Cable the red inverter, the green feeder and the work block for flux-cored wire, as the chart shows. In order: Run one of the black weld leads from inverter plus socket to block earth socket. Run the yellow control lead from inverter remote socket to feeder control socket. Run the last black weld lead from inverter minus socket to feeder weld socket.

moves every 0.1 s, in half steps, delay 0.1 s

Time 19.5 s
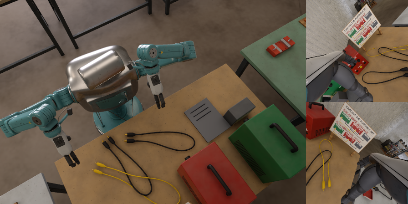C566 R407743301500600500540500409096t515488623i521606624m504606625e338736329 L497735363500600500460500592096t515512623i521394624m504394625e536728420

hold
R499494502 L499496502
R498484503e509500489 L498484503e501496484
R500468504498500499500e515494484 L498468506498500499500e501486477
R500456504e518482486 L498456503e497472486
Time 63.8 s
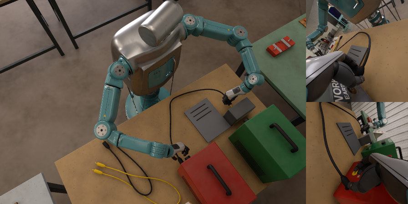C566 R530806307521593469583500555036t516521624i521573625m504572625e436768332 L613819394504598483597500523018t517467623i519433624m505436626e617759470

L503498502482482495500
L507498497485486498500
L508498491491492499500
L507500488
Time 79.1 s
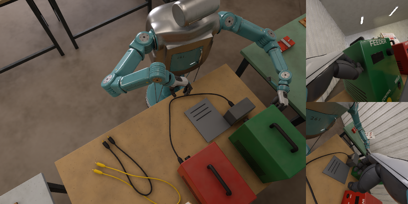C566 R528746371508597475595500532036t516521624i521573625m504572625e446742381 L657789361452567443487559580000t533436603i521458563m505460564e666773477

L470494491t505496498
L467494489t506496498
L467494489t506495498
hold
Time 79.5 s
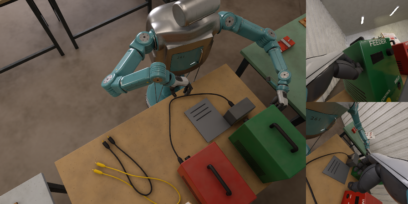C566 R528746371508597475595500532036t516521624i521573625m504572625e446742381 L657790361452566443486559580000t532436602i521458563m505460564e666773477

L467492489t507495498
hold
Lt508495498
hold
L467490489t509495498
L465488488t509495497
L464486487t510495497
L464486489
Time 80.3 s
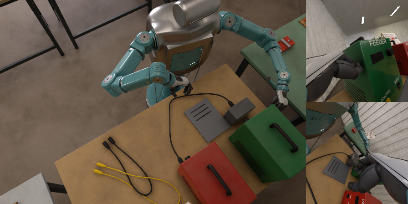C566 R528746371508597475595500532036t516521624i521573625m504572625e446742381 L656790361452566443486559580000t532435602i521457563m505460564e666773477

L465486488
L467488489t510495496
Lt510495496
hold
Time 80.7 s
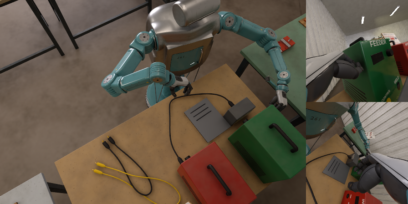C566 R528746371508597475595500532036t516521624i521573625m504572625e446742381 L655789361452566443486559580000t533435603i521457563m505460564e667772477

Lt509495496
hold
L473492490t507498499
L470490491t507499500
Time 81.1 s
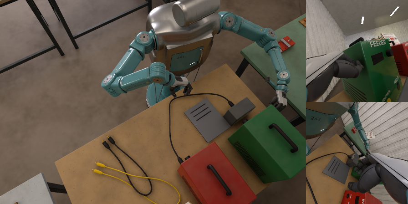C566 R528746371508597475595500532036t516521624i521573625m504572625e446742381 L655789360452566443486559580000t536432599i521458563m505460564e667772477

L469490490t507500501
L466488490t506500501
L466488490t506501502
L466488490t506501502
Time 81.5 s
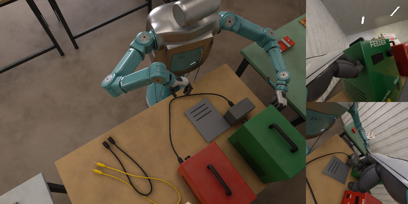C566 R528746371508597475595500532036t516521624i521573625m504572625e446742381 L655789360452566443486559580000t536432598i521458563m505460564e667772477

Lt506501502
Lt506501503
Lt506502504
hold
L464490489
L461490487t507502504e506482487
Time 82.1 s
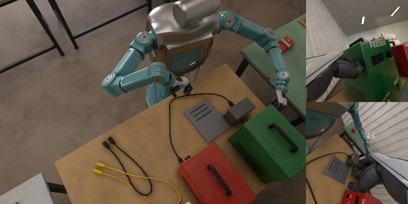C566 R528746371508597475595500532036t516521624i521573625m504572625e446742381 L654788360451566442485559580000t534434599i521458563m505460564e667772477

L458490488
L456490487
L455490486t508502504
L454492487
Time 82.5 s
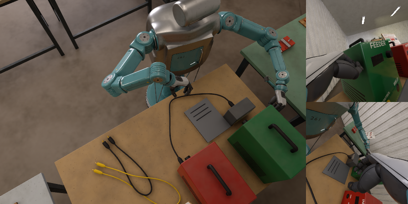C566 R528746371508597475595500532036t516521624i521573625m504572625e446742381 L653788360452566442485559579000t533434600i521458563m505460564e667771477

L452492486
L452494486
L452494486
L452494486t509502504
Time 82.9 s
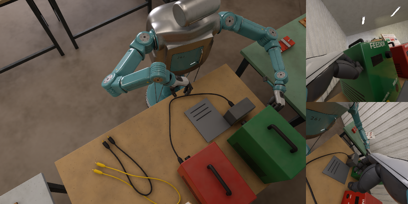C566 R528746371508597475595500532036t516521624i521573625m504572625e446742381 L651788360452565442485559579000t533434599i521458563m505460564e667770477

L450494485
L449494487
L451496488t509502505
L454496487
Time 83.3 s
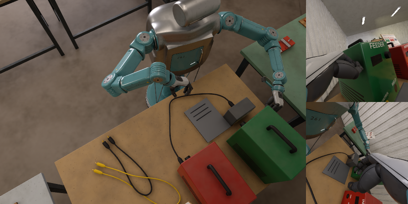C566 R528746371508597475595500532036t516521624i521573625m504572625e446742381 L649787359451565442485559579000t533433598i521458563m505460564e668770477

L452496486t509503506
L452496486t509504506
L455498488
L460498489t509504507
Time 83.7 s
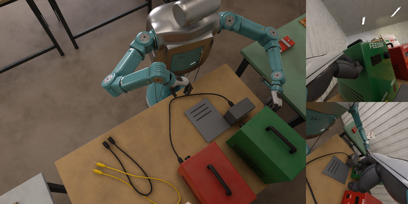C566 R528746371508597475595500532036t516521624i521573625m504572625e446742381 L647787359451565442484559579000t533433598i521458563m505460564e668769476

Lt509505507
hold
hold
hold
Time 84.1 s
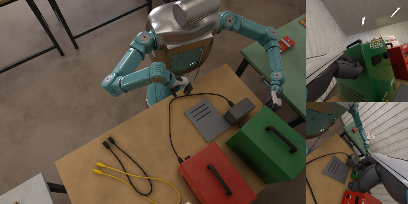C566 R528746371508597475595500532036t516521624i521573625m504572625e446742381 L647787359451565442485559579000t533435600i521458563m505460564e668769477

hold
Lt509502505
Lt509501504
hold
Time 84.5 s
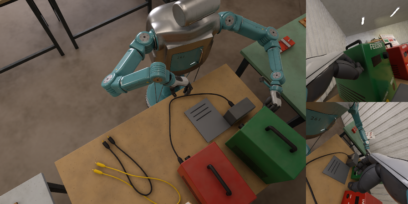C566 R528746371508597475595500532036t516521624i521573625m504572625e446742381 L646787359451565442485559579000t533437602i521458563m505460564e668769476

Lt509500503
Lt508499502
hold
Lt507499501
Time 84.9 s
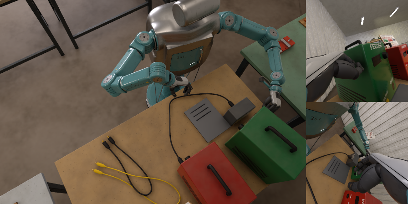C566 R528746371508597475595500532036t516521624i521573625m504572625e446742381 L645787359451566442486559579000t534436602i521458563m505460564e668769476

Lt507499501
Lt507498501
L471496486
L468494483t506498501
L465492480
L463492477t506498500
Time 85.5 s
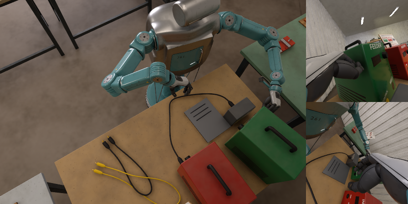C566 R528746371508597475595500532036t516521624i521573625m504572625e446742381 L645787359452566442486559579000t534436602i521458563m505460564e668769476

L460492477t506497500
L460494477t506496499
L460494477
L462496478t506496499
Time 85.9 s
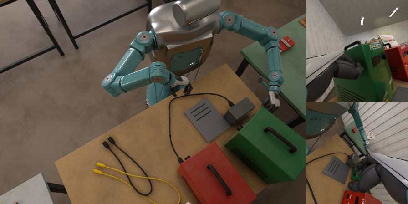C566 R528746371508597475595500532036t516521624i521573625m504572625e446742381 L643786357451566442486560579000t534436601i521458563m505460564e668768475

L462496478t506496500
L462496478t506496500
L462494478
L463496479
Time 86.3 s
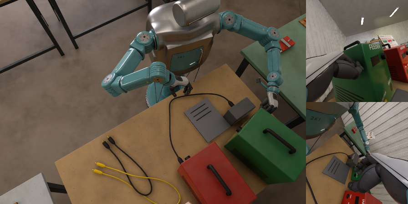C566 R528746371508597475595500532036t516521624i521573625m504572625e446742381 L640786356451565442486560579000t534434599i521458563m505460564e668767473

L463496479
L463496479t506498502
L463496479t506499503
L463496479
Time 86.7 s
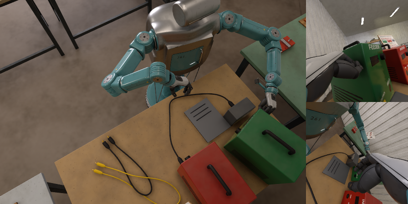C566 R528746371508597475595500532036t516521624i521573625m504572625e446742381 L638785355451565442486559579000t534433598i521457563m505460564e668765472

L465498480t506500504
L465498480t506501505
L463500479
L464500478t505502506
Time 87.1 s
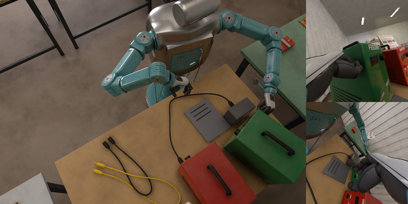C566 R528746371508597475595500532036t516521624i521573625m504572625e446742381 L636785354451565442485559579000t534432597i521457563m505460564e669762471

L464500478e498468466
L464500478t505503507e499462464
L464500475t505504508e500458462
L464502475e497456460
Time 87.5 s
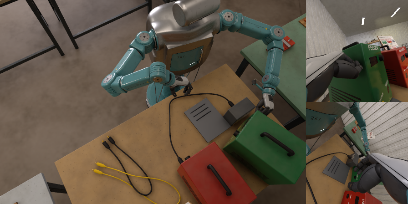C566 R528746371508597475595500532036t516521624i521573625m504572625e446742381 L634784353451565441484560579000t534432597i521457563m505460564e669758468

L466502476t505505509e494458461
L467504477t505506509e493460462
Le494468465
L472506477t505506510
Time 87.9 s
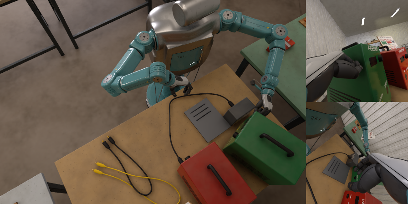C566 R528746371508597475595500532036t516521624i521573625m504572625e446742381 L632784352451564441484560579000t534432597i521457563m505460564e670752466

Lt505507510
L475504480
Lt505507510
hold
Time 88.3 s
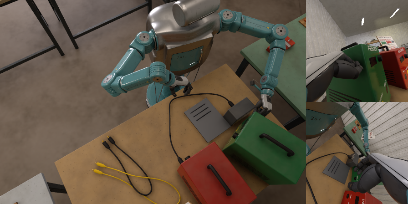C566 R528746371508597475595500532036t516521624i521573625m504572625e446742381 L631784352451564441485560579000t534434598i521458563m505460564e670751465

Lt505506510
hold
hold
Lt506503508
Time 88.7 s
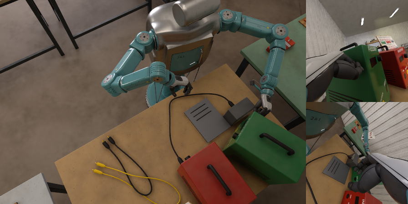C566 R528746371508597475595500532036t516521624i521573625m504572625e446742381 L631784352451565442485560579000t533436601i521458563m505460564e670751465

Lt506502507
Lt506501505
Lt506500504
hold
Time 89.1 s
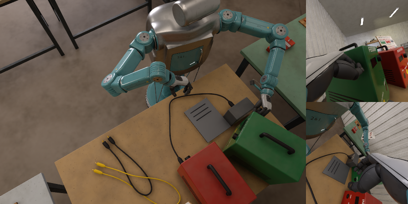C566 R528746371508597475595500532036t516521624i521573625m504572625e446742381 L631784352451565442486560579000t533438604i521458563m505460564e670751465

Lt506498503
hold
hold
Lt506496501
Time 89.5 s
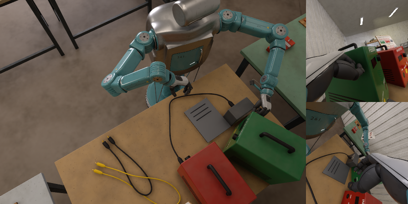C566 R528746371508597475595500532036t516521624i521573625m504572625e446742381 L631784353451566442487560579000t534441606i521458563m505460564e670751465

Lt506494500
Lt506493498
Lt506492497
Lt506491495
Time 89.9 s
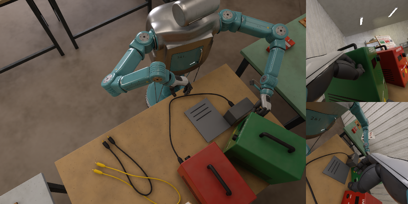C566 R528746371508597475595500532036t516521624i521573625m504572625e446742381 L630784352451566443487560579000t534441608i521458563m505460564e670751465

Lt505490494
Lt505490494
Lt504489493
L491494480t503489493
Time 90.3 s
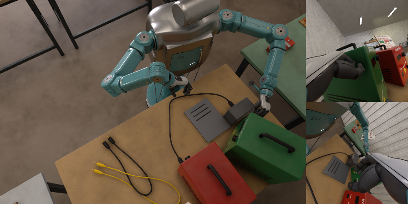C566 R528746371508597475595500532036t516521624i521573625m504572625e446742381 L629785352451566443488559580000t536439607i521458563m505460564e669751464

L499494490t502489493
L508492503t502489492e502516515
L515488517502502497500e503536533
L522484533502504494500t501492492e504536543
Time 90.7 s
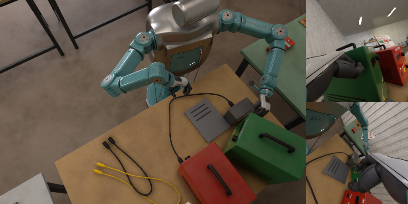C566 R527746370509597476595500532036t516521624i521573625m504572625e446742381 L629785352451567444488559580000t537435605i521458563m505460564e670753466

L523486543504508490500t498502500
L507474542503516483500t498505502
L487466539501522477500t498505502
L478462536500524474500t497502500
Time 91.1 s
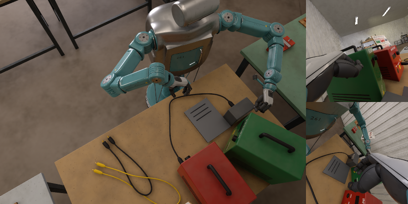C566 R527746371509597476595500532036t516521624i521573625m504572625e445742381 L632781360453571448498558581000t537431600i521458563m505460564e671758474

L477460533503526473500t498502501
L477460533503526473500t498501501
L477460533502526475500
L474460533502526475500
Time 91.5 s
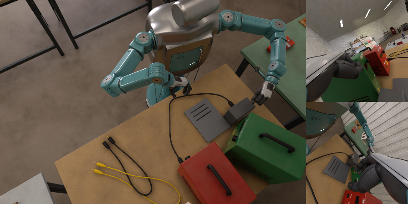C566 R527746370509597476595500532036t516521624i521573625m504572625e446742381 L628773368459580457524555580000t535434601i521458563m505460564e671754477

L474462533503526473500
L474462533503524473500
L477462533502524475500
L476462534502526475500
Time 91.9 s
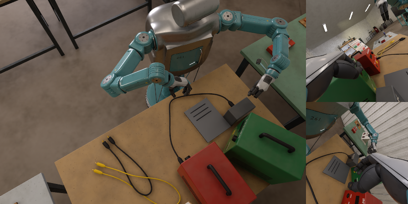C566 R527746370509597476595500532036t516521624i521573625m504572625e446742381 L623765375468588464548547574000t535435602i521458563m505460564e672750476

L474462533503526473500
L474462533503526473500
L474462533502526475500
L476462534502526475500
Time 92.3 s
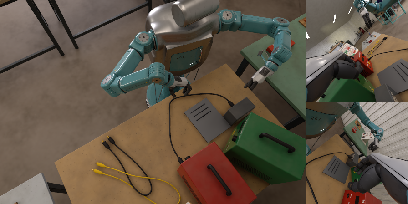C566 R527746370509597476595500532036t516521624i521573625m504572625e446742381 L618758383480593471569535564000t535435602i521458563m505460564e672746472

L476462534503524473500
L476462534503524473500e492466471
L474462533503524473500e493466474
L473464535502526475500
